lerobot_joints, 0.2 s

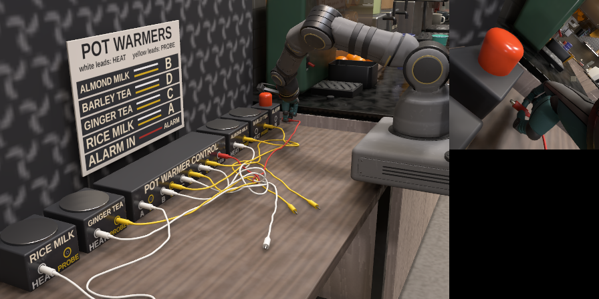R joints -9 67 -47 83 14 28 73, 518 -287 844, 10 0 -100, -4 -100 0, 1, tips 15 29 90, 16 47 92, 6 38 52. Torso joints 592. Base. Camera -131 1318 1358, 46 -82 -33, -88 -48 -2
{"j1.pos": -9.4, "j2.pos": 67.4, "j3.pos": -47.4, "j4.pos": 82.8, "j5.pos": 14.4, "j6.pos": 28.4, "j7.pos": 73.3, "grip.pos": 1, "thumb_x.pos": 14.9, "thumb_y.pos": 28.6, "thumb_z.pos": 90.0, "index_x.pos": 16.1, "index_y.pos": 46.6, "index_z.pos": 91.6, "middle_x.pos": 5.7, "middle_y.pos": 37.9, "middle_z.pos": 52.4, "t1.pos": 592.0, "forward.pos": 0.0, "left.pos": 0.0, "turn_left.pos": 0.0}

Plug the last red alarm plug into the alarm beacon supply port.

{"j1.pos": -8.7, "j2.pos": 69.1, "j3.pos": -47.4, "j4.pos": 78.9, "j5.pos": 14.5, "j6.pos": 30.6, "j7.pos": 74.3, "grip.pos": 0, "thumb_x.pos": 16.7, "thumb_y.pos": 44.8, "thumb_z.pos": 81.2, "index_x.pos": 18.7, "index_y.pos": 30.7, "index_z.pos": 79.9, "middle_x.pos": 5.7, "middle_y.pos": 38.0, "middle_z.pos": 52.7, "t1.pos": 592.1, "forward.pos": 0.0, "left.pos": 0.0, "turn_left.pos": 0.0}
